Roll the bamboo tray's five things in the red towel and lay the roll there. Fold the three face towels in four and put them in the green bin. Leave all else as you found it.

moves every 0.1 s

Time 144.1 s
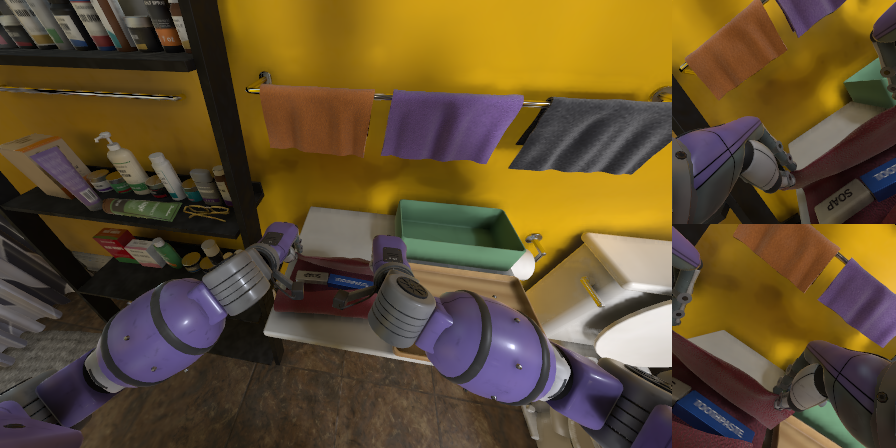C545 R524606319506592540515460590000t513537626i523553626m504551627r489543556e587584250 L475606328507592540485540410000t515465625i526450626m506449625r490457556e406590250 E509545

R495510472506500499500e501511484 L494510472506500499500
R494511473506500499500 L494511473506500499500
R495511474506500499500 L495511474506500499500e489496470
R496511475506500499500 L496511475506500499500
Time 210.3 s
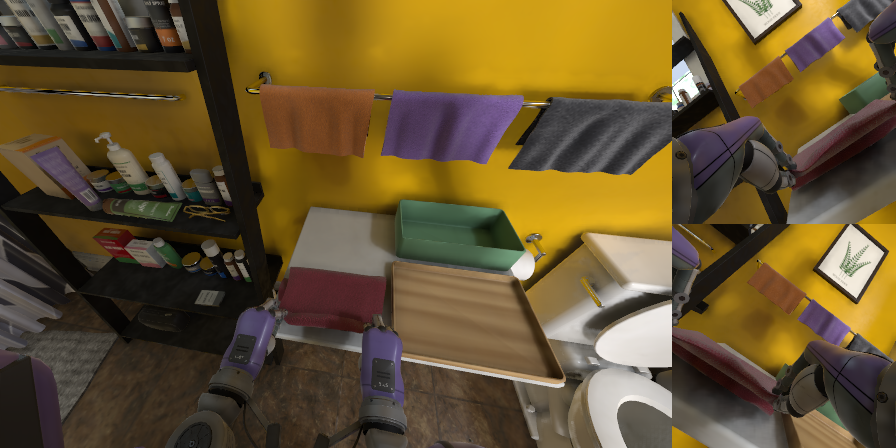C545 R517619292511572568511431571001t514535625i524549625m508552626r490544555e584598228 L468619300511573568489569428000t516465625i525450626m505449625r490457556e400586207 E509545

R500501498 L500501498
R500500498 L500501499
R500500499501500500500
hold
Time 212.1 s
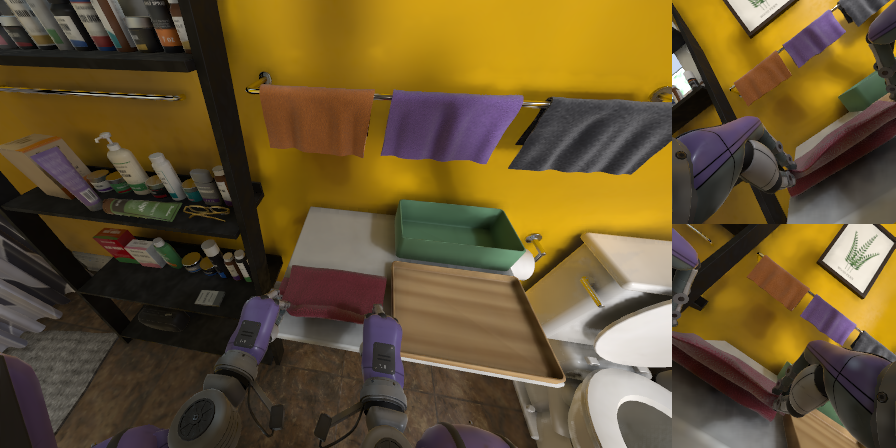C545 R518618292511575565513434574001t514535625i524549625m508552626r490544555e584597226 L470618301511575565487566426000t516465625i525450626m505449625r490457556e400587208 E509545

R500500501 L500500501
hold
hold
hold
R501498501 L500498501
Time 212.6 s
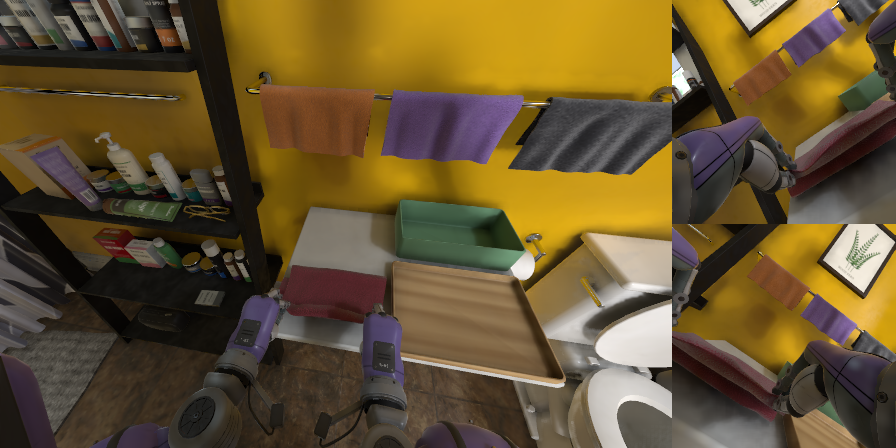C545 R518618293511575565513434574001t514535625i524549625m508552626r490544555e584597226 L470618301511575565487566426000t516465625i525450626m505449625r490457556e400587208 E509545

R501496503499500500500 L501495503499500500500
R502492507498500500500e502497509 L502492507498500500500
R502488511497500500500 L502489511498500501500
R503485514497500500500 L503484515497500501500
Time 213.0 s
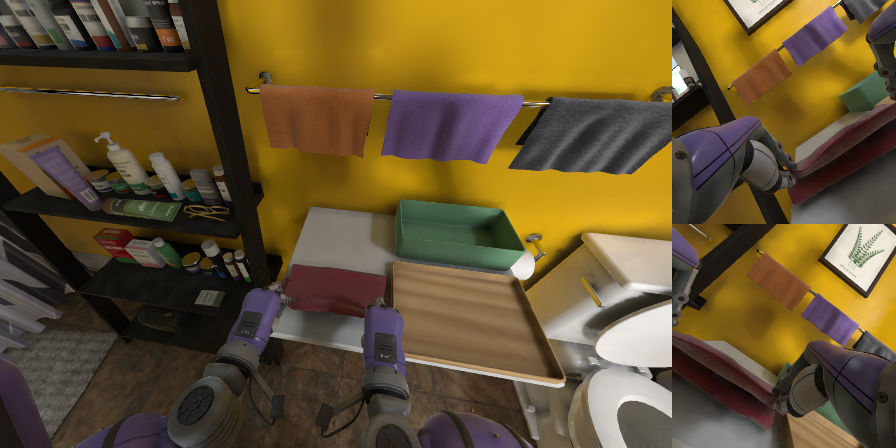C545 R519615295511576564513436575001t514535625i524549625m508552626r490544555e585595229 L471616303511577563487564424000t515465625i525450626m505449625r490457556e400588212 E509545

R504482517496500501500 L503481517496500500500
R504481518495500501500 L503481518495500500500
R504481519494500501500 L503482519494500501500
R504482521494500501500e500492520 L504482521494500502500
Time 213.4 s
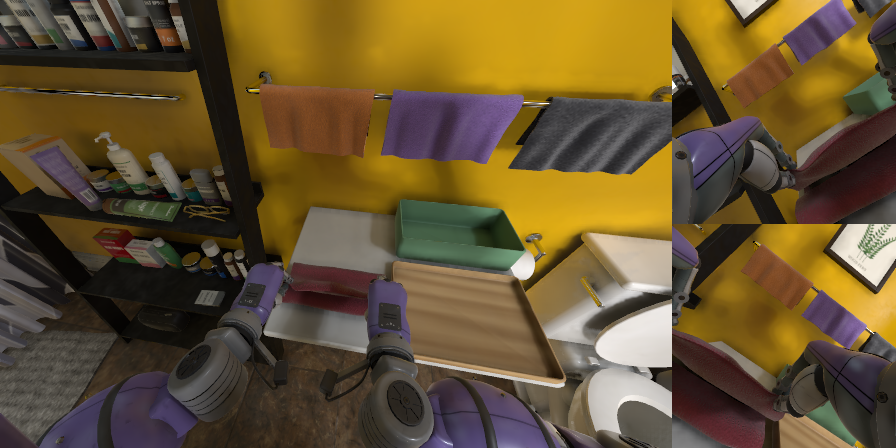C545 R521607303510581557514442580001t514535626i524549625m508552625r490544555e585593235 L472607311510581557487558420000t515465625i525450625m505449625r490457556e400590223 E509545

R504484522494500501500e500491521 L504484522494500501500
R504485523494500501500e499491520 L504485523493500501500
R504487524493500501500e498491519 L503486524493500501500
R504489524493500501500e498491518 L503489524493500501500
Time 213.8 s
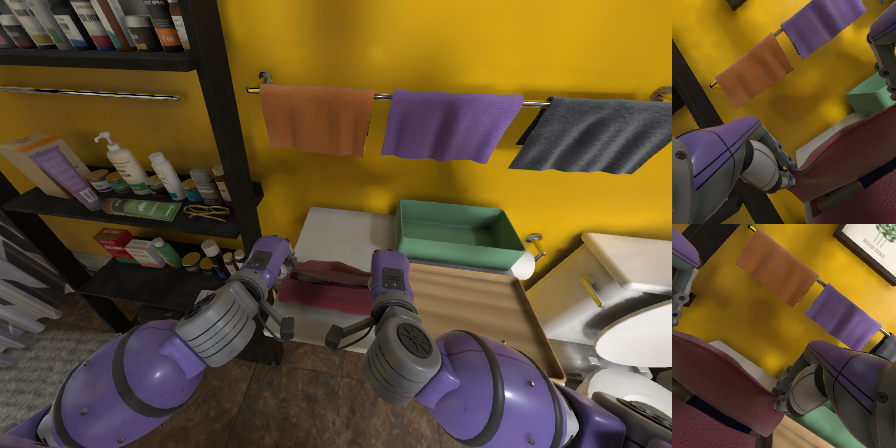C545 R521602316508587549514450586001t514535626i524549625m508552625r490544555e584590248 L473602324508587549486550414000t515465625i525450625m505450625r490457556e402592241 E509545

R504490524494500501500e498490518 L504490524494500501500
R504491521495500501500 L504492521495500501500
R503493517495500501500 L503494517495501501500m500509496
R502495512 L502495512
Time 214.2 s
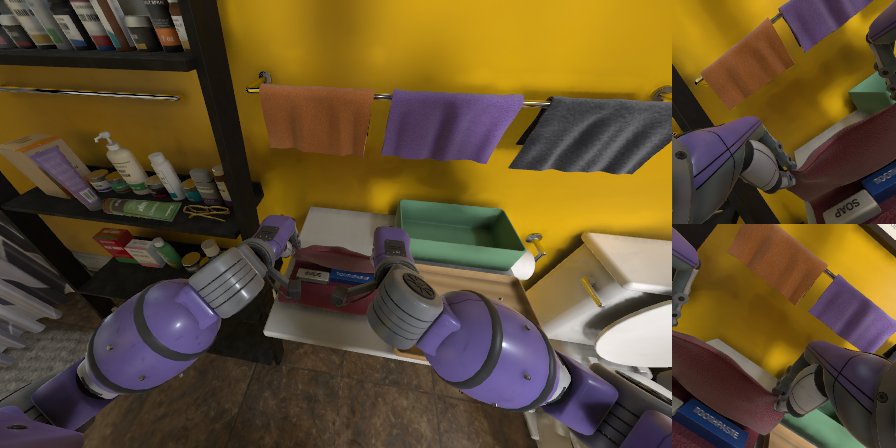C545 R523598324507591542515458589001t514535626i524549625m507551625r490544555e583587254 L474599332507591542485542411000t515465625i525451625m506450625r490457556e406592253 E509545

R501497508498500500500 L500496508498500500500
L500498503
hold
hold
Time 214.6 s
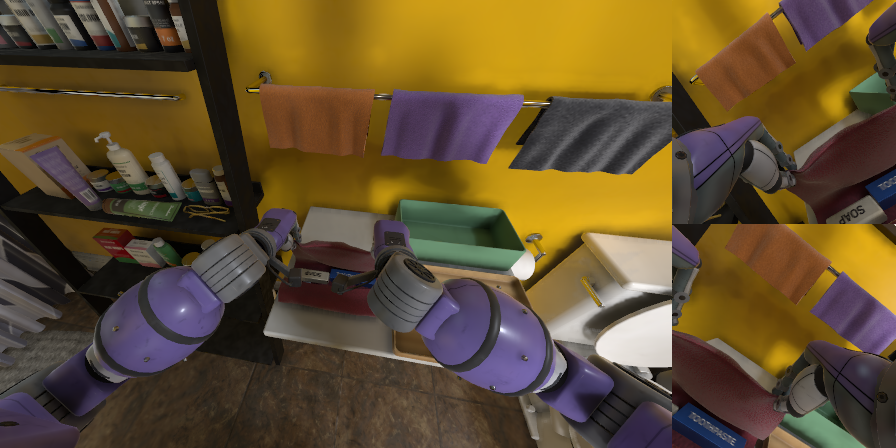C545 R523598326507591540515459590001t514535626i524549625m507551625r490544555e583586256 L475598334507591540485541410000t516466626i525451625m506450626r490457556e407591256 E509545

L500500500
hold
hold
hold
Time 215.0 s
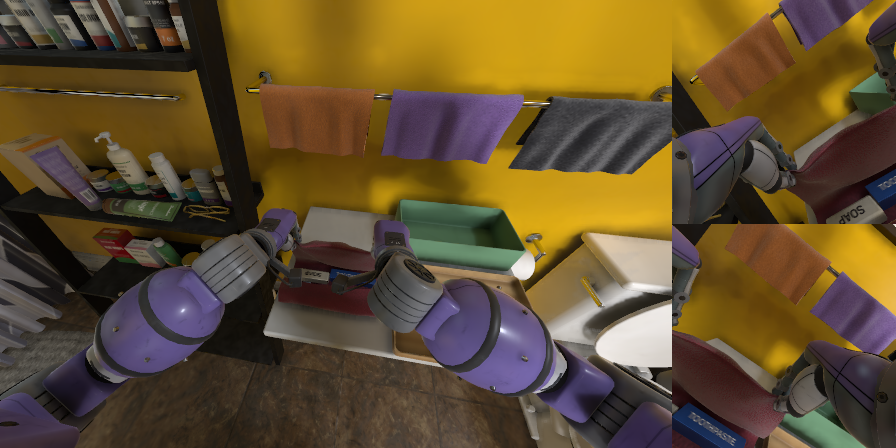C545 R523598326507591540515459590001t514535626i524549625m507551625r490544555e583586256 L475598334507591540485541410000t516466626i525451625m506450626r490457556e407591256 E509545

hold
hold
hold
R501500504 L500501504
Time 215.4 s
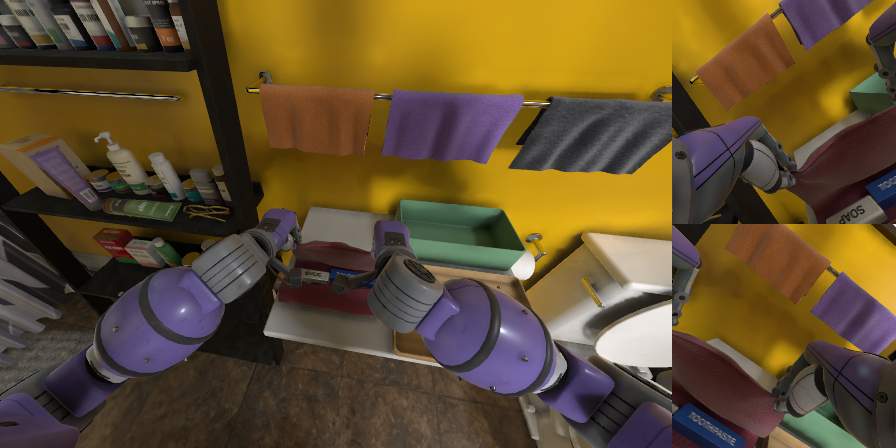C545 R523598327507591540515459590001t514535626i524549625m507551625r490544555e583586256 L475598334507591540485541410000t516466626i525451625m506450626r490457556e407591256 E509545

R502501508499500501500 L501501508499500501500
R503502515497500501500 L503502515497500501500e505497515
R504503521496500501500 L504503521496500501500
R505504528495500501500 L505504528495500500500
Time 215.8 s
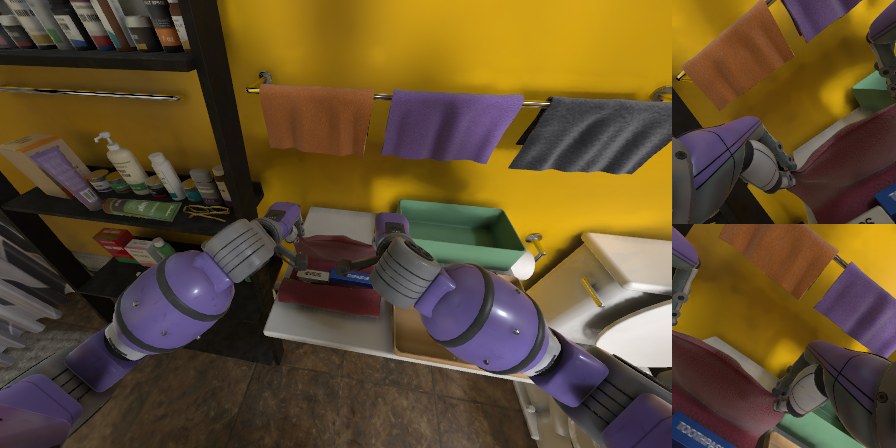C545 R525598329506593536516463592001t514535626i524549625m507551625r490544555e583584253 L477598338506593536484537408000t516466626i525451625m506450626r490457556e410590258 E509545

R506505532495499501500e496490514 L506505532495500500500
R507507534495499501500e496489515 L506507534495500501500
R506510533495500501500e494491514 L506510533495500501500
R506513531495500501500 L506514531495500501500
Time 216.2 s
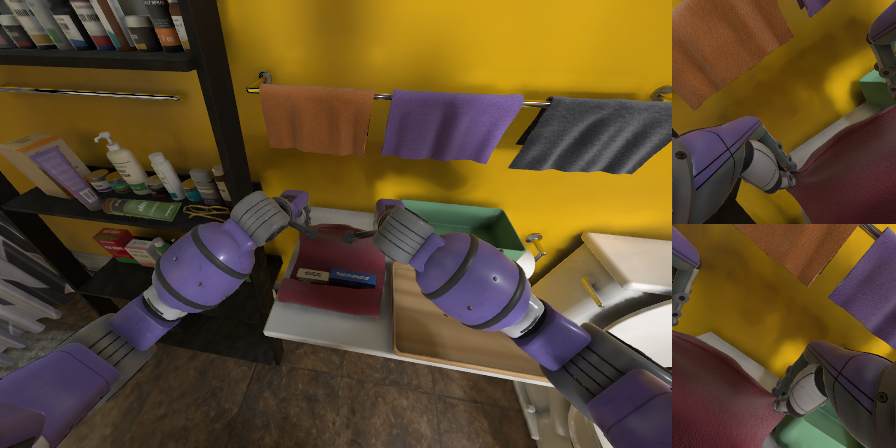C545 R527603347505596529515471594000t514535626i524549625m507551625r490544555e580581264 L478603355504596529485529405000t515466626i525451625m506450625r490457556e417589271 E509545

R506516530496500501500 L505516530496500500500
R506519529497500500500 L506519529497500500500
R505521527498500500500m498492496 L505521527498500500500
R504522525498500501500 L504522525498500501500
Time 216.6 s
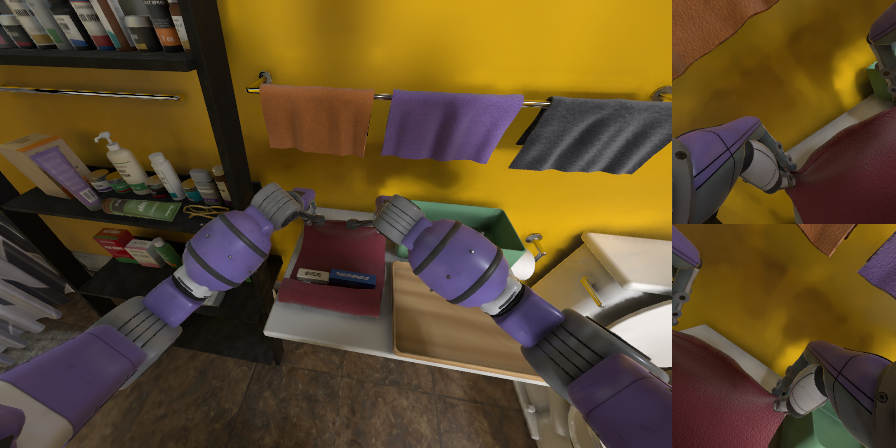C545 R529610358504597524516476596000t514534626i524549625m507551625r490544555e575579268 L480610366504597524485524404000t515466626i525451625m506450625r490457556e424588277 E509545

R505522523 L504522523
R504521519 L504522519
R503522516 L503522515
R502521512 L502520511
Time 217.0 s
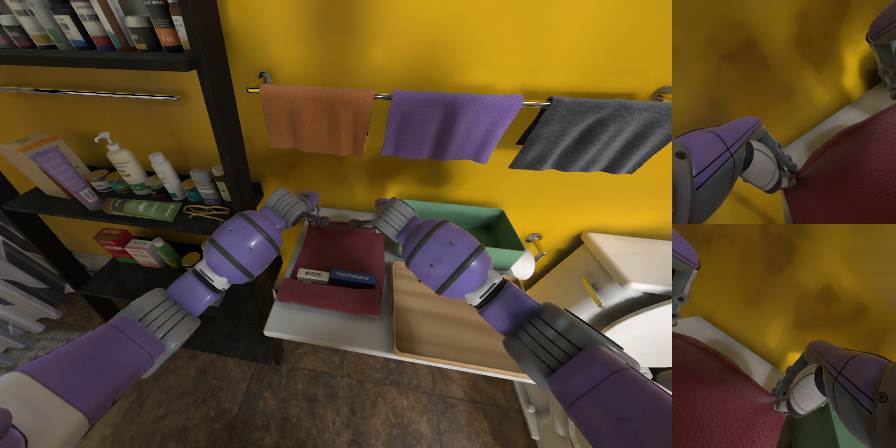C545 R531619366504597523516477596000t514534626i524549625m506551625r490544555e570580271 L482619374503597523485523404000t515466626i525451625m506450625r490457556e431588280 E509545

R502519508501499499500 L501518508
R501515504e497501500 L501515505501501500500
R501511502501500500500e499500500 L500511503
R501507501 L500508501501500500500
